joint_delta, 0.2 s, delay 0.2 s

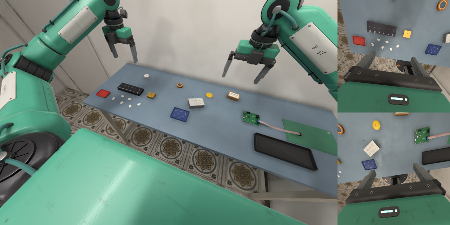R joints 89 24 -65 93 -90 115 -111, 587 -92 277, 0 0 -100, 0 -100 0, 110. L joints 86 65 -61 100 93 -115 36, 546 427 276, 0 0 -100, 0 -100 0, 104. Torso joints 570. Camera 124 29 552, 55 22 -80, 37 -93 0

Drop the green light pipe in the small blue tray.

R503500500498503502499500 L559461400503517554550475 T497
